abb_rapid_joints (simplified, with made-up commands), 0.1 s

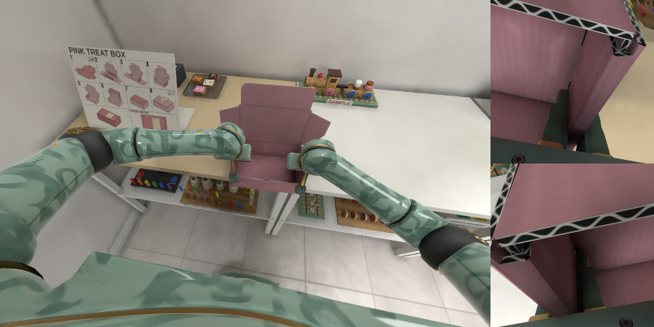R joints 47 26 -61 101 52 -98 87, 530 -116 802, 48 2 -88, -5 100 0, 10. L joints 68 30 -86 102 65 -94 108, 517 109 816, 43 2 -90, -5 100 0, 9. Torso joints 307. Base. Head 10 55. Camera 148 12 1331, 56 10 -82, 17 -99 0
T_ROB_R: MoveAbsJ [47.3,26.4,-61.4,100.6,52.1,-97.9,86.9], v10, fine, tool0;
T_ROB_R: g_MoveTo 9.5;
T_ROB_L: MoveAbsJ [68.4,29.8,-86.5,102.4,65.3,-94.3,108.2], v10, fine, tool0;
T_ROB_L: g_MoveTo 9.2;
Set_torso [307.1];
Set_base [0.0,0.0,0.0];
Set_head [9.7,55.4];

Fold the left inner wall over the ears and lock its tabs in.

T_ROB_R: MoveAbsJ [46.9,26.6,-61.8,100.6,50.6,-96.7,86.7], v30, fine, tool0;
T_ROB_R: g_MoveTo 8.8;
T_ROB_L: MoveAbsJ [67.5,29.6,-86.9,102.1,62.5,-93.8,109.0], v40, fine, tool0;
T_ROB_L: g_MoveTo 8.8;
Set_base [0.1,0.0,0.0];
